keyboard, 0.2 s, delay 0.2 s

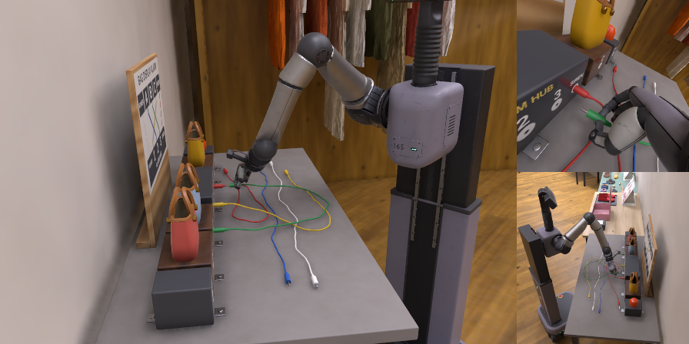R -92 513 1254, -43 90 -3, -8 -1 100, 1, tips 14 28 90, 15 47 92, 5 37 53, -8 37 47. Base. Camera 562, -1 35 94, 100 4 0

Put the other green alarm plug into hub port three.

> x1 thumb -1 -6 3 index -1 4 3
